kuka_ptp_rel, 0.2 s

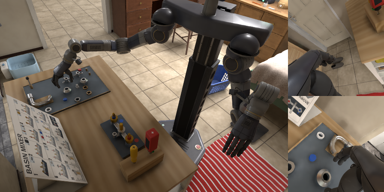R joints 74 60 -56 62 54 -65 -12, 523 -582 923, 0 0 -100, 97 -25 0, 65, tips 15 7 124, 24 87 126, 7 86 125, -10 40 66, -21 39 60. L joints 75 30 -33 130 44 -115 -8, 346 350 1017, 0 0 -100, -100 0 0, 96, tips 15 12 123, 21 -106 124, 4 -106 125, -13 -107 122, -28 -104 102. Torso joints 600. Base. Camera 937 320 1693, -58 -43 -70, -62 78 4

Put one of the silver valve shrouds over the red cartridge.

R: PTP_REL {A1 -0.90, A2 -0.50, A3 0.54, A4 -4.07, A5 0.69, A6 2.46, A7 -3.18}
R: GRIP(64.9)
